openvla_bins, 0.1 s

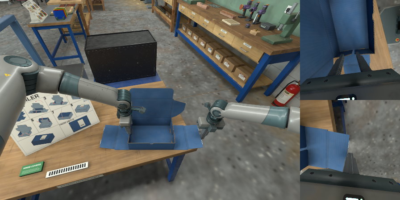R 314 221 836, -5 69 72, 100 4 4, 0. L -116 157 794, 0 62 79, -1 79 -62, 49. Base. Head 0 46. Camera 768, 0 -69 -72

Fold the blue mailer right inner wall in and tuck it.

126 124 124 129 118 138 0 128 128 128 128 128 128 100 128 128 128 128 128
